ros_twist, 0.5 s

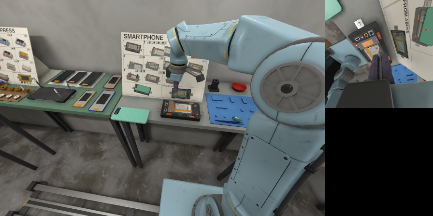R 450 198 106, 0 0 -100, 98 -19 0, 7. Base. Head 8 46. Camera 20 196 427, 69 10 -72, 14 -99 0

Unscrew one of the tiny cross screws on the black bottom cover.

twist: {linear: {x: -0.003, y: -0.102, z: -0.001}, angular: {x: -0.01, y: -0.01, z: -1.53}}
gripper: {position: 0.000}
cmd_vel: {linear: {x: 0.000, y: 0.000}, angular: {z: 0.000}}
head: {pan: 0.00, tilt: 0.00}
